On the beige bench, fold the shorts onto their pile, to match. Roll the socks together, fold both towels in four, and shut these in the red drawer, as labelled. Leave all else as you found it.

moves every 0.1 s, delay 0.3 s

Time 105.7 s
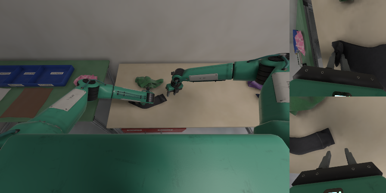C558 R552666361500600500597500526047e620563319 L471682361436567537558574466018e425602326 E500557

L500499499
hold
L503499497499500498500
L510500493497500495500
L517500488495500491500
L522500485493500488500
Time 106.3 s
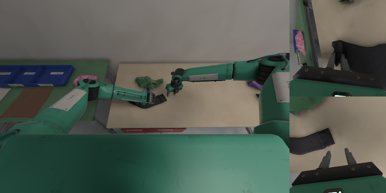C558 R552666361500600500597500526047e620563319 L471682361436567537558574466018e425602326 E500557

L520501486492500486500e494501499
L515500489491500485500
L510496493491500485505
L507490495491500485500
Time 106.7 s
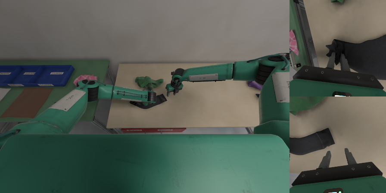C558 R552666361500600500597500526047e620563319 L478682357445577532567563461018e425604325 E500557

L504485496492500486510
L503483497492500486500
L501486498493500488514
L498489500495500491500
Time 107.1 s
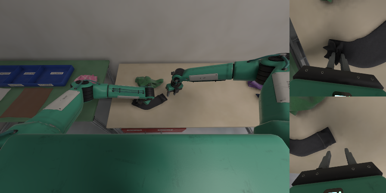C558 R552666361500600500597500526047e620563318 L484681354464591520579541454018e417603324 E500557

L493490503496499493503
L488491505496500494500
L485492508497500494504
L480493510497500494500e479492495
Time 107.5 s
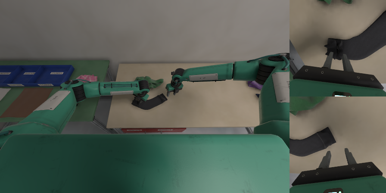C558 R552666361500600500597500526047e620563319 L485675353481598511584522451032e408601323 E500557

L476493512496500493504e477491494
L474495514496500493500
L475496514497500494500
L480497511498500496500
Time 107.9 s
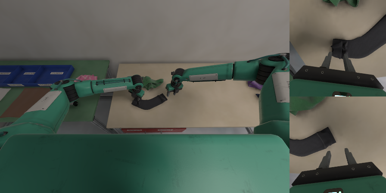C558 R552666361500600500597500526047e620563319 L478672357490599505586511450039e399599321 E500557

L488499506499500498500
hold
L499499499500500500500
L500499499
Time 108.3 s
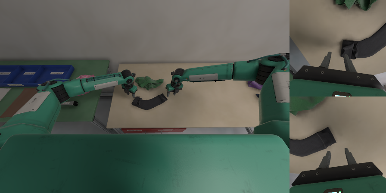C558 R552666361500600500597500526047e620563319 L468670363499600500587501450043e390596317 E500557

hold
L503501497500499500497
L508504493500498500497
L513509489500498500495
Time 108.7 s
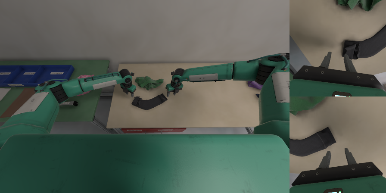C558 R552666361500600500597500526047e620563319 L467670364500600500587500450043e389596317 E500557

L515515487500497500500
L512520490500497500500
L508522494
L504521497
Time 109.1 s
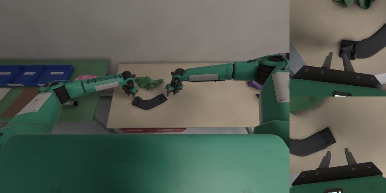C558 R552666361500600500597500526047e620563319 L471673361500600500588500452035e391598317 E500557

L501517499501499500500e507506500
L501511498
L500504498
hold
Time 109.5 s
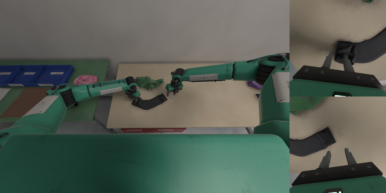C558 R552666361500600500597500526047e620563319 L474682359500600500589500454035e395604316 E500557

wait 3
L500500499
L500501499
L499502499
L499502500
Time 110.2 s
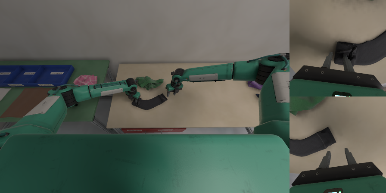C558 R552666361500600500597500526047e620563319 L474685358500600500589500455035e396604316 E500557

hold
L500501499
hold
hold
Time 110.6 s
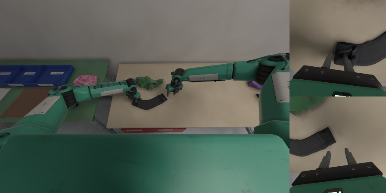C558 R552666361500600500597500526047e620563319 L474686359500600500589500455035e396605316 E500557

hold
L499501499500500500494
L500501498
L501500498500500500494
L501500498
L501501498500500500494
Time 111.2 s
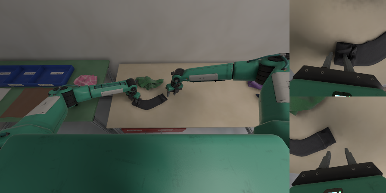C558 R552666361500600500597500526047e620563319 L474686359500600500589500455029e396605316 E500557

L502502498
hold
hold
hold
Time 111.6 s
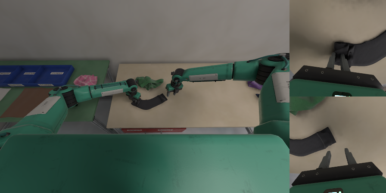C558 R552666361500600500597500526047e620563319 L475686358500600500589500455017e397605316 E500557

hold
L500501499500500500491
L500501499500500500491
L500501499500500500492
L499502499
L499502499500500501495
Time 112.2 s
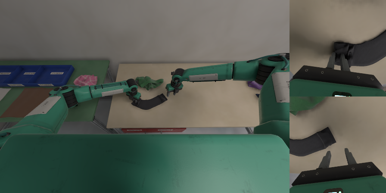C558 R552666361500600500597500526047e620563319 L475686358500600500589500455016e397605316 E500557

hold
L499501499
hold
hold
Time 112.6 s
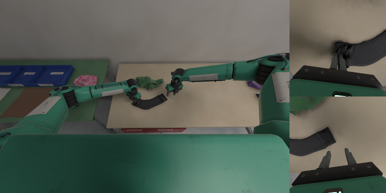C558 R552666361500600500597500526047e620563319 L476687358500600500589500455004e397605316 E500557

L499502499
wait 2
L500495499502500502500
L500490498503500505500
L503485497504500508500
L506482495505500510500
L508483494506498513500
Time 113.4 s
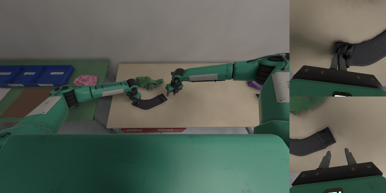C558 R552666361500600500597500526047e620563319 L476686358499600501589501455004e397605316 E500557

L509485494507496514500
L512487493507496515500
L513488492506496514500
L511491493505496511500
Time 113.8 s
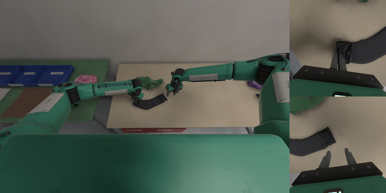C558 R552666361500600500597500526047e620563319 L477680357487599507589515456004e403602320 E500557

L508494494504497508500
L504497496
hold
hold
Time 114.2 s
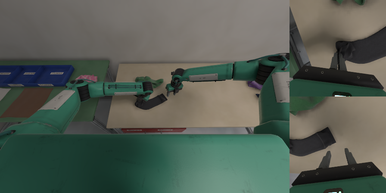C558 R552666361500600500597500526047e620563319 L483674354464592515585539465004e415602324 E500557

L499500499500500501500
hold
hold
hold
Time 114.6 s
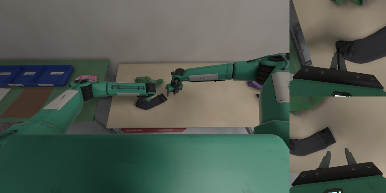C558 R552666361500600500597500526047e620563319 L485674353461591516584542466004e418602325 E500557

R506499496501499500500 L501496498501499501500
R515498493501497500500 L504494497501498503500
R523498490500495500500 L507493496502498504500
R528499488500494500500 L508493495502497506500e519496505
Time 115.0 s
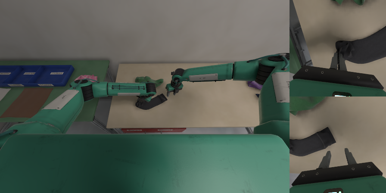C558 R552666361500600500597500526047e620563319 L485674353460590516584543466004e419602325 E500557

R530499487500494500500 L508495496502496506500e521494506
R530498487500494499500 L508496497502496506500e522494505
R529498487500494499500 L508497496502496506500e522494504
R528499487500494500500 L508498497502496506500e523494504
